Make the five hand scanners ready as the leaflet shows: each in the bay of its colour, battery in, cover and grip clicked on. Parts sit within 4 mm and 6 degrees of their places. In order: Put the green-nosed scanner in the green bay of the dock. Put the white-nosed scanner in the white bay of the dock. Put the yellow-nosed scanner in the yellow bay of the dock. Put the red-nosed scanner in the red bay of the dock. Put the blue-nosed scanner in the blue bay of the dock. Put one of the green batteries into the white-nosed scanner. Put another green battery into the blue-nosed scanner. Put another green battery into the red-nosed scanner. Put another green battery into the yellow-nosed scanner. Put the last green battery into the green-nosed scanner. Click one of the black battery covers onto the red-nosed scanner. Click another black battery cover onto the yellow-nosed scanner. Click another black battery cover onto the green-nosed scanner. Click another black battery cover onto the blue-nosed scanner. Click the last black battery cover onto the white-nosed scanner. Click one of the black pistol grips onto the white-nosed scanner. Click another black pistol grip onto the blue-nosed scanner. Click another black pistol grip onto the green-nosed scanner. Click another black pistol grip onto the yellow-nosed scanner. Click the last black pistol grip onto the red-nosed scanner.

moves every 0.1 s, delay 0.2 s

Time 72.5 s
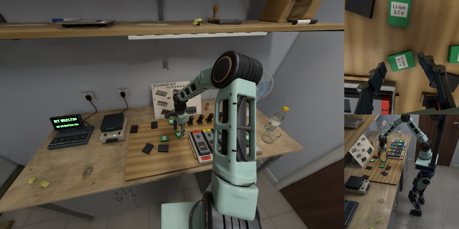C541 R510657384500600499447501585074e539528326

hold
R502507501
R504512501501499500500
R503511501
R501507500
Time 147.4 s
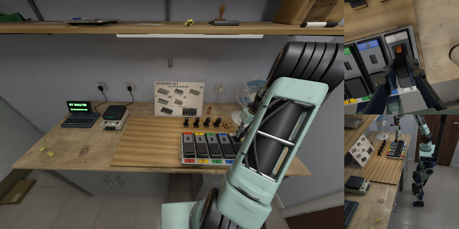C541 R605639365501600501600499500023e561519308

R500495499
hold
hold
R500502500
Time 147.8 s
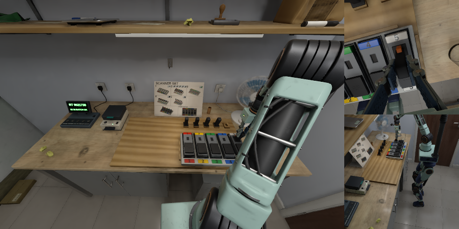C541 R605638364500600501600500499023e560518307

R500504500500500500510
R500503500
hold
hold
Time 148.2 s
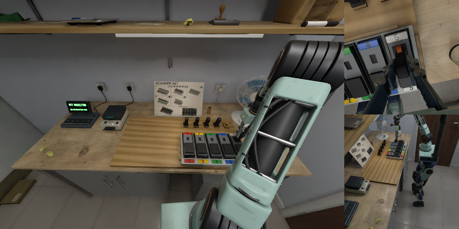C541 R604639364500600501600500500027e560519307

hold
hold
R500480500
R499462503500500500505
R493466514
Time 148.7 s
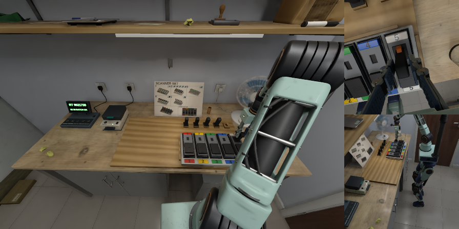C541 R604638364500600500600500500033e560519307

R487481528
R483495539
R480504543
R480510545
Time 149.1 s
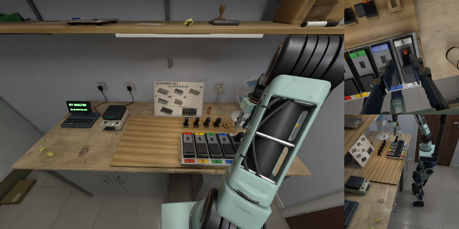C541 R601626372500600501600500499038e556517306

R480514545500500500500
R480516543
R481515542
R484514536
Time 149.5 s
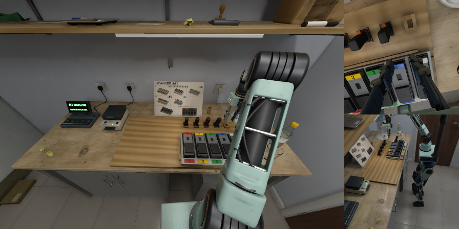C541 R592630392500600500600500499038e556525318

R488513527
R494507513
R499502504
hold
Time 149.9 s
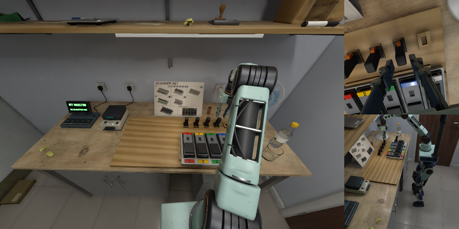C541 R586636405500600499600500499038e554536329

R500500500
R500501500
R500510500
R500520500499501500500
R500525501
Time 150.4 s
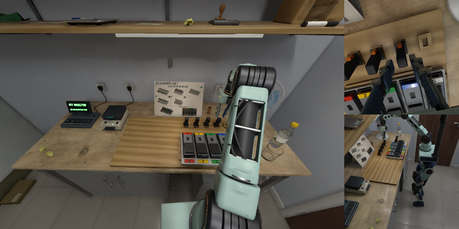C541 R586636406500600500600500499038e554537329

R500523501
R500516499
R500508500
R500503500
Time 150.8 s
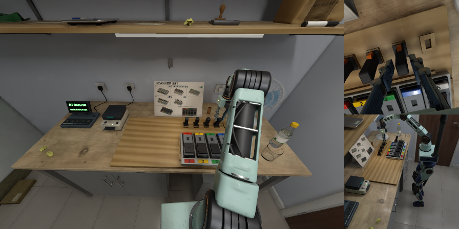C541 R586646406500600499600500498038e555541332

hold
R500500500500500500475
hold
hold
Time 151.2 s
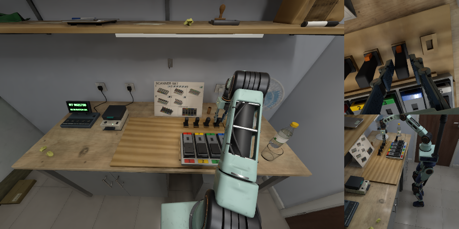C541 R586648406500600499600500499038e555542333

hold
hold
hold
R500498500
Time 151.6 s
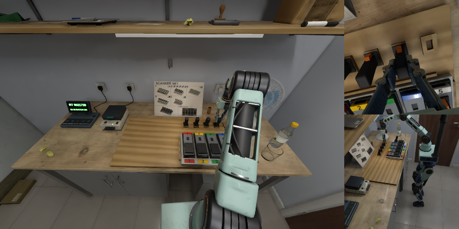C541 R586648406500600499600500499023e555542333

R500485500
R500473497
R499472481
R499479463
